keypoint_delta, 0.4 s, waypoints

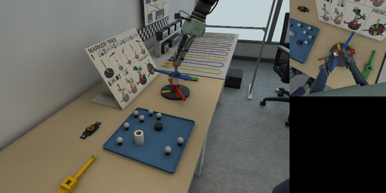R 133 316 842, -42 90 -8, -17 0 98, 31. Base. Camera 491, -3 51 86, 100 5 0

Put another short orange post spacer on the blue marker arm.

R500535500503501488499501514 B500500500
